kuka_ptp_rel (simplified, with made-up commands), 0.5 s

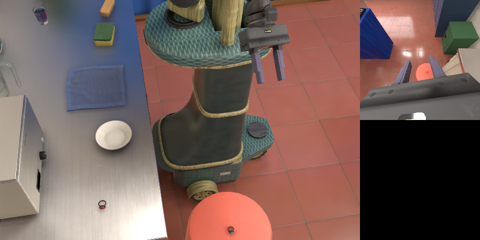R joints -44 25 83 121 -94 40 -97, -67 509 1195, -5 78 -62, 97 17 14, 46. Torso joints 703. Camera 254 1158 1910, -9 -61 -79, -99 16 -1

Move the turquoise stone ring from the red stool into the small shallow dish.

PTP_REL {A1 -12.88, A2 14.24, A3 -13.52, A4 -1.53, A5 -6.86, A6 5.56, A7 7.99}
